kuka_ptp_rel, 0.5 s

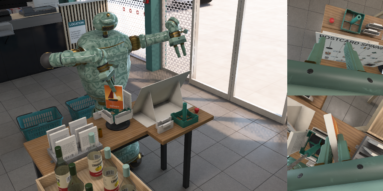R joints 128 52 -103 102 -101 88 -17, 549 -224 1075, 28 24 -93, 64 -77 0, 12. L joints 115 63 -72 110 -136 121 4, 521 320 1141, 46 0 -89, 0 -100 0, 40. Torso joints 263. Base. Camera 1816 -949 1772, -72 52 -46, 60 80 -3

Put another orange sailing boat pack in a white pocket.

R: PTP_REL {A1 -7.31, A2 -7.05, A3 2.16, A4 -4.33, A5 10.87, A6 1.47, A7 -42.15}
R: GRIP(8.1)
L: PTP_REL {A1 -0.07, A2 0.02, A3 0.01, A4 0.02, A5 0.00, A6 -0.05, A7 0.03}
